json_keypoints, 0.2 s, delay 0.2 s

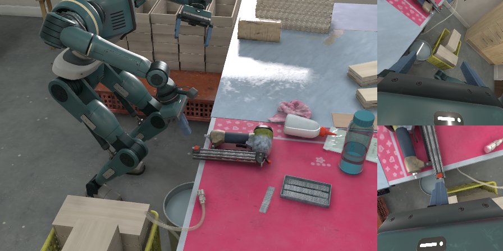R 542 -400 102, 36 6 -93, 16 -99 0, 0. L 392 19 193, 14 -78 -61, -85 -41 33, 110. Camera 965 -1348 919, -32 73 -61, 92 38 -3
{"right": {"points": [498.5, -407.3, 213.5, 540.5, -390.0, 102.0, 543.7, -409.7, 101.9]}, "left": {"points": [375.5, 112.5, 265.9, 337.0, -8.0, 214.8, 447.5, 45.1, 171.6]}}

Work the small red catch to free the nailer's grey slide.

{"right": {"points": [531.9, -402.6, 184.5, 573.7, -384.8, 73.0, 577.1, -404.5, 72.9]}, "left": {"points": [375.8, 112.5, 265.7, 337.2, -8.0, 214.6, 447.7, 45.0, 171.4]}}
